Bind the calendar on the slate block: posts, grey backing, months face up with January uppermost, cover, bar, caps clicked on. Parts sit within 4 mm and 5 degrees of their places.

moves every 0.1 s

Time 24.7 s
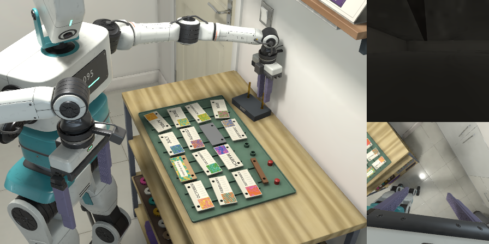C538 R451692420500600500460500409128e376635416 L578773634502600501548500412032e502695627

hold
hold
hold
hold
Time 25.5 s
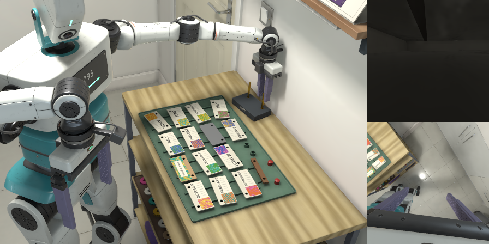C538 R451692420500600500460500409128e376635416 L578771634503600501548500412032e502695627

L493486496500494500500
L485489489499488500500
L474497481499479500500
L464504475499471500500
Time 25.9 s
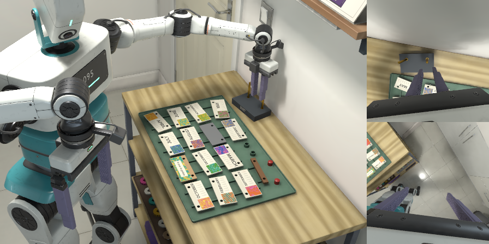C538 R451692420500600500460500409128e376635416 L569768628503600502568500427032e495693637

L457510469499466501500
L454515466498462501536
L453518466498461501500
L453518466498462501500
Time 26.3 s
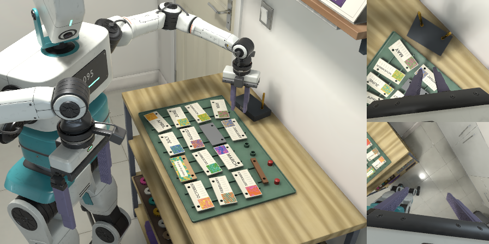C538 R451692420500600500460500409128e376635416 L550774613502600502596499474046e485692647

L454518466498462501500
L455518467498463501500
L461515471498468501500
L468511477499474501500
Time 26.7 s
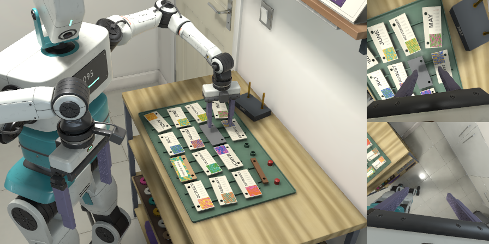C538 R450692420500600500460500409128e376635416 L532781600501600501597499524068e481691650

L478507485499481501500
L487504490499488501500
hold
hold
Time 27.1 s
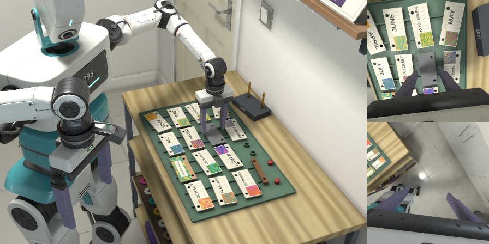C538 R451692420500600500460500409128e376635416 L527782596500600500592500538068e480692651

L500500500500500500500
hold
hold
L500505500
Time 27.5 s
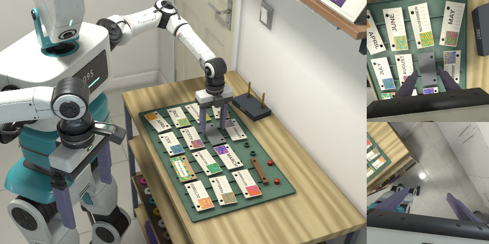C538 R451692420500600500460500409128e376635416 L527783596500600500592500538068e480692651

L500510499
L500512499
L500510499
L500507500
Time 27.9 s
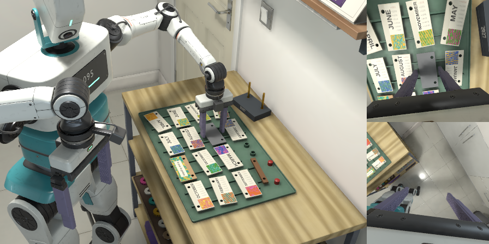C538 R451692420500600500460500409128e376635416 L527787596500600500592500538068e481693650

L500503500
hold
L500500500500501500484
hold
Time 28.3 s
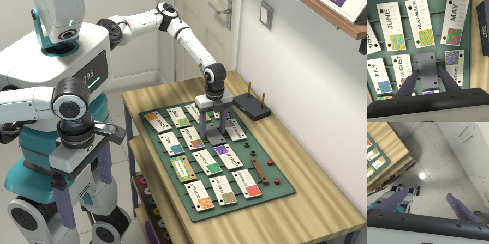C538 R451692420500600500460500409128e376635416 L527788596500600500593500538068e481694650

L500500500500500500500
hold
hold
hold
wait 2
